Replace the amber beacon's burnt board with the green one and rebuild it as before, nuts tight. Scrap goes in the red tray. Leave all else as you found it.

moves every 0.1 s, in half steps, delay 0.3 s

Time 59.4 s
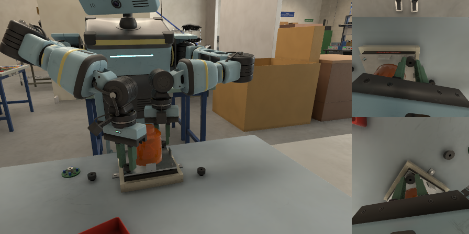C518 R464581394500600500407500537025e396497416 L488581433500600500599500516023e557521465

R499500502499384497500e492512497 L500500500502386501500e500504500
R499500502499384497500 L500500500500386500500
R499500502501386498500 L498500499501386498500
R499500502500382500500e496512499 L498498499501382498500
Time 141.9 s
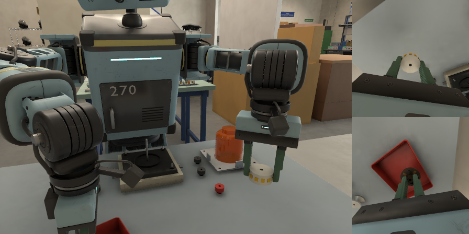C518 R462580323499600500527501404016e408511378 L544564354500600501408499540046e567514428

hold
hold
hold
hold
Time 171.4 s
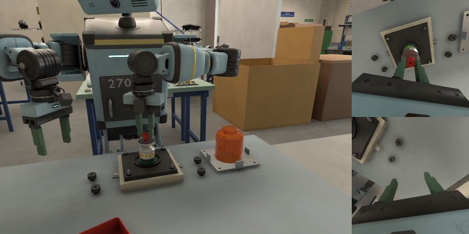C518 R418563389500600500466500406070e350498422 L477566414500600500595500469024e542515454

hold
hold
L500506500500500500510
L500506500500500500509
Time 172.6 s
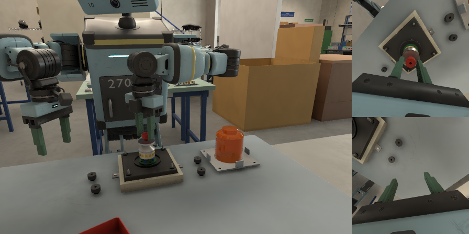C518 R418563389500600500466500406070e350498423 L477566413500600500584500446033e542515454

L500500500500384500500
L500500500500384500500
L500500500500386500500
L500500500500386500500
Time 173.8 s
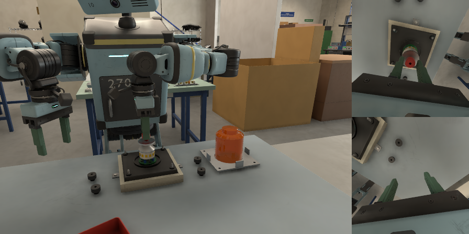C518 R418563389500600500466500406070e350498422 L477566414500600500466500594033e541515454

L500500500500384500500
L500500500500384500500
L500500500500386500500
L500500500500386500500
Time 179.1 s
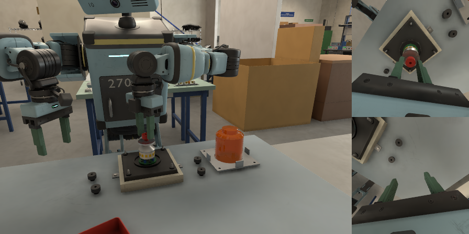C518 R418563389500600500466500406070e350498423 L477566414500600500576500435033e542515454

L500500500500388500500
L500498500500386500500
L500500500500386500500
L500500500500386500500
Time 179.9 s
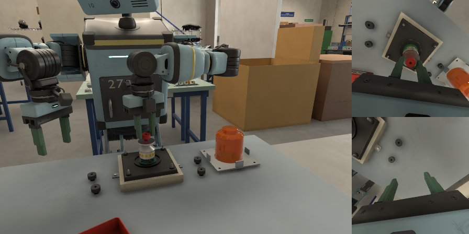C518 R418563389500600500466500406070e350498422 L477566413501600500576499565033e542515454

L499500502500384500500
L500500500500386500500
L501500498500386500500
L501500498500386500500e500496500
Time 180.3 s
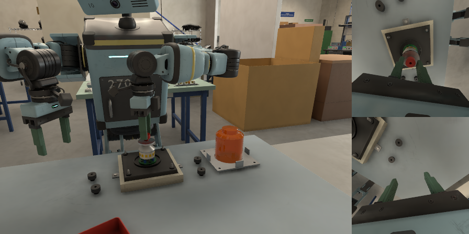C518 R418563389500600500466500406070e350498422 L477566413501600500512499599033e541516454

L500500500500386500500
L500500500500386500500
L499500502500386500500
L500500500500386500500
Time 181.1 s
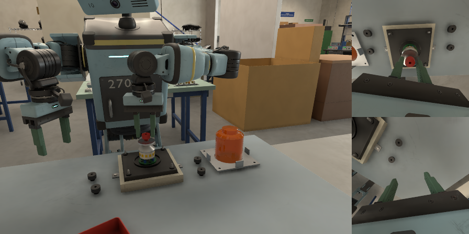C518 R418563389500600500466500406070e350498422 L477566414500600500401500488033e542516454

L500500500500386500500
L500500500500394500500
L500502500500412500467
L500500500500442500500
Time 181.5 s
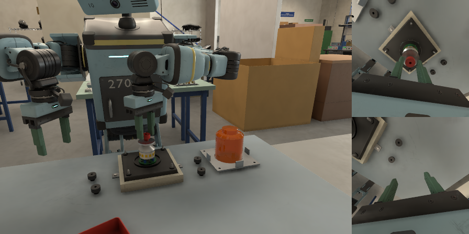C518 R418563389500600500466500406070e350498422 L477566414500600500443500417033e542517454

L500500500500474500500
hold
hold
L500498500500520500500
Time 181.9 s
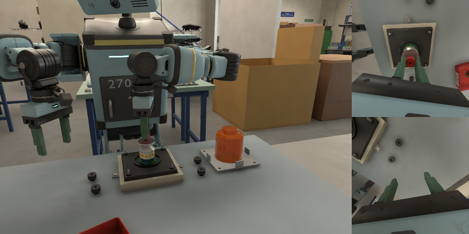C518 R418563389500600500466500406070e350498422 L477566414500600500504500400024e542518454

L500498500500550500500
L500498500500580500500
L500498500500602500500
L500498500500612500500e500488500
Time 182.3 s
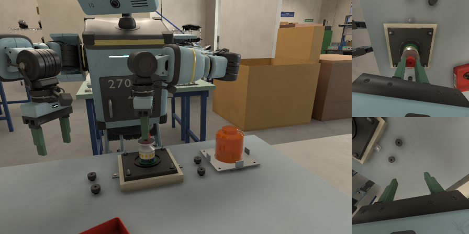C518 R418563389500600500466500406070e350498422 L477566414500600500502500400023e542518454

L500500500500614500500
L500500500500614500500
L500500500500614500500
L500500500500614500500
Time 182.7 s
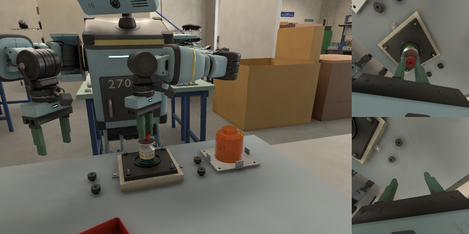C518 R418563389500600500466500406070e350498422 L477566414500600500437500422023e542517454

L498500499500616500500
L498500499500616500500
L498500499500614500500
L498500499500614500500
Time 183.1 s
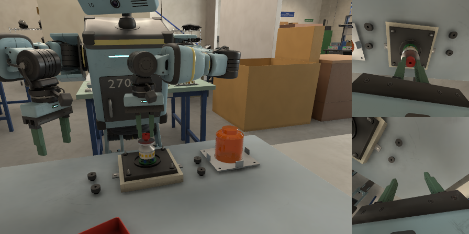C518 R418563389500600500466500406070e350498422 L477566414500600501400500496023e542516454

L498500499500614500500
L498500499499614502500
L498500499499614502500
L498500499500614500500
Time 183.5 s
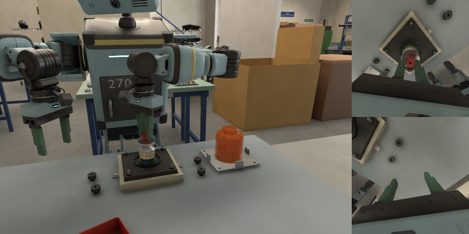C518 R418563389500600500466500406070e350498422 L477566414501600501431500573023e541516454

L498500499500616500500
L498500499500616500500
L498500499500616500500
L497500501500616500500
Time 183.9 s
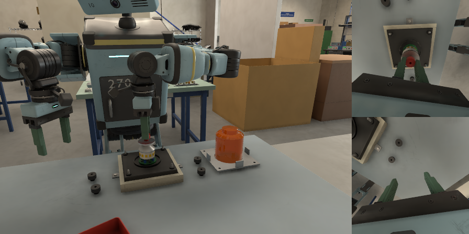C518 R418563389500600500466500406070e350498422 L477566414501600500509500600023e542516454

L497500501500614500500
L497500501502614501500
L497500501502614501500
L499500502502616501500
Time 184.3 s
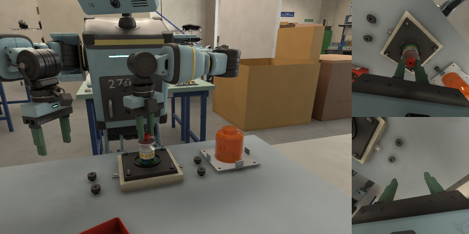C518 R418563389500600500466500406070e350498422 L477566414501600500581499558023e542515454

L499500502500608500500
L499500502500592500500
L500500500500562500500
L500500500500528500500
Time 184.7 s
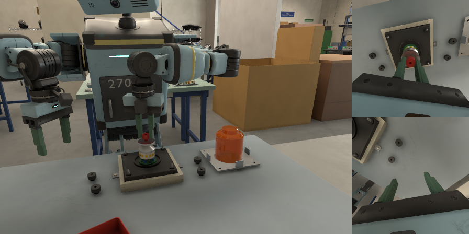C518 R418563389500600500466500406070e350498422 L477566413500600500597500477023e542515454

hold
hold
L500500500500500500510
hold
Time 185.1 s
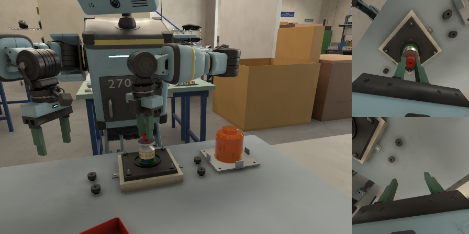C518 R418563389500600500466500406070e350498422 L477566414500600500576500435023e542515454

hold
hold
L500500500500494500500
L500500500500468500500
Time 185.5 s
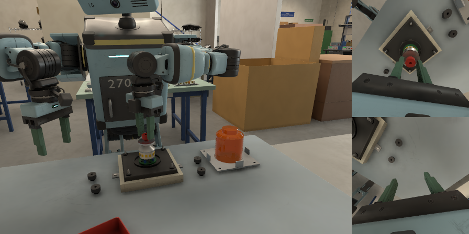C518 R418563389500600500466500406070e350498422 L477566414501600500575500434033e542515454

L500500500500438500500e500494500
L500500500500412500500
L500498500500394500500
L499500502500388500500
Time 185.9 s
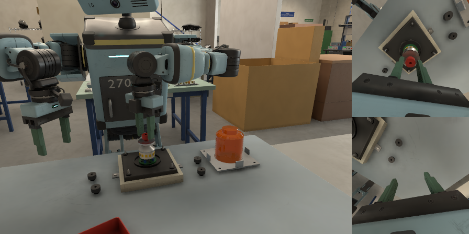C518 R418563389500600500466500406070e350498422 L477566414501600500582500442033e542515454

L500500500500386500500
L500500500500384500500
L500500500500384500500
L500500500500386500500
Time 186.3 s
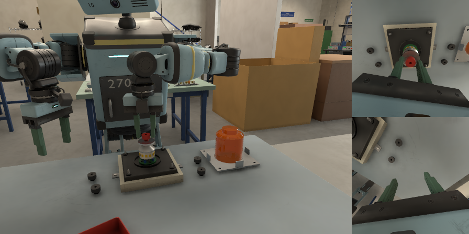C518 R418563389500600500466500406070e350498422 L477566414501600500599499512033e542515454

L500500500500384500500
L500500500500384500500
L500500500500386500500
L500500500500386500500e502496501
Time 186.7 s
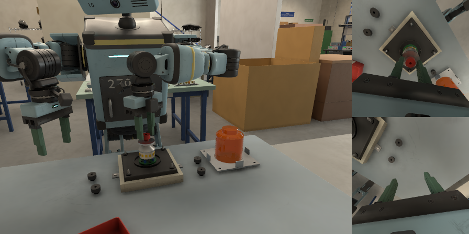C518 R418563389500600500466500406070e350498422 L477566414501600501565499576033e541515454

L500500500498386499500
L500500500498386499500
L500500500500388500500
L500500500500386500500
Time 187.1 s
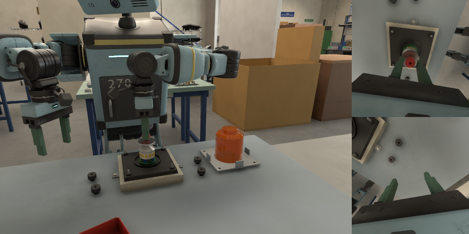C518 R418563389500600500466500406070e350498422 L477566414500600501474499597033e541516454

L500500500500384500500
L500500500500386500500
L500500500500384500500
L500500500500386500500
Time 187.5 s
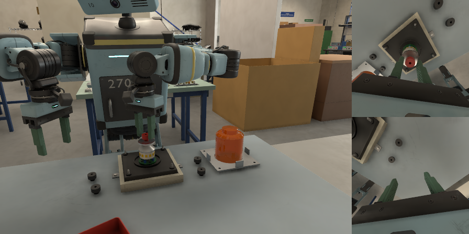C518 R418563389500600500466500406070e350498422 L477566414500600500410500544033e542516454

L500500500500386500500
L500500500500386500500
L500500500500386500500e500496500
L500500500500386500500
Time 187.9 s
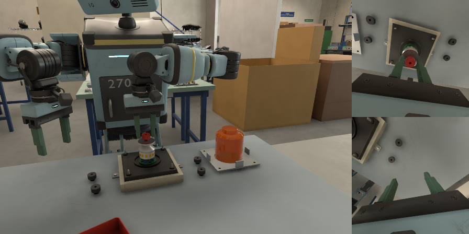C518 R418563389500600500466500406070e350498422 L477566414500600500408500461033e542517454

L500500500500400500500
L500502500502418501467
L500500500500452500500
L500500500500482500500
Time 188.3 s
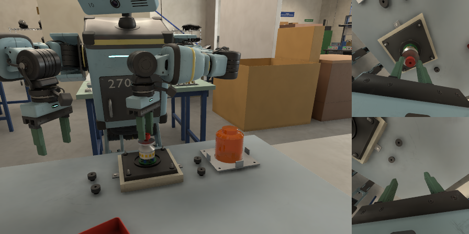C518 R418563389500600500466500406070e350498422 L477566414500600500468500405033e542517454

hold
L500500500500504500500
L500500500500530500500
L500500500500560500500
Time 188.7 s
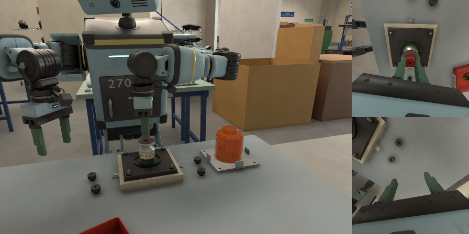C518 R418563389500600500466500406070e350498422 L477566414500600500507500400023e541518454

L500500500500586500500
L500500500500604500500
L500500500500614500500
L500500500500616500500
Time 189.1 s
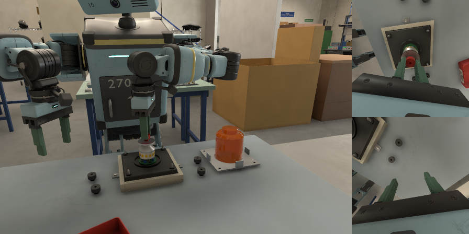C518 R418563389500600500466500406070e350498422 L477566414500600500485500401023e542517454

L500500500500614500500
L498500499500614500500
L498500499500614500500
L498500499500614500500
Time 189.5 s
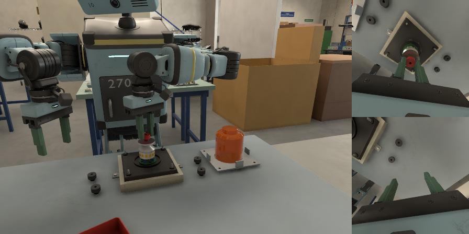C518 R418563389500600500466500406070e350498422 L477566414500600500418501442023e541517454

L498500499500616500500
L498500499500616500500
L498500499500616500500
L498500499500614500500
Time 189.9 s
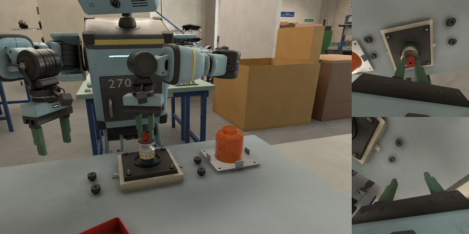C518 R418563389500600500466500406070e350498422 L477567414501600500403501523023e541516454

L498500499502614501500
L498500499502616501500
L498500499502614501500
L498500499502614501500
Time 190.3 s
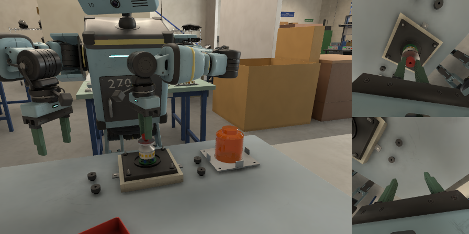C518 R418563389500600500466500406070e350498422 L477567414501600500454500589023e541516454

L498500499502614501500
L498500499502614501500
L498500499502614501500
L498500499500616500500
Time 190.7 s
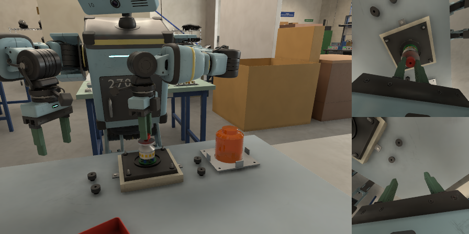C518 R418563389500600500466500406070e350498422 L477567414501600500537500593023e542516454

L498500499500614500500
L500500500500616500500
L500500500500614500500
L500500500500602500500
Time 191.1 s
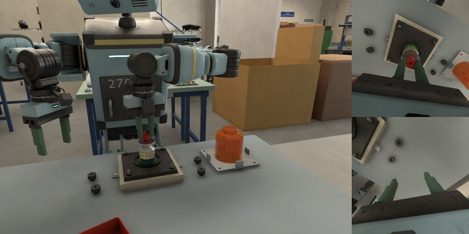C518 R418563389500600500466500406070e350498422 L477567414500600500594500534023e542515454

L500500500500584500500
L500500500500552500500
L500500500500520500500
hold
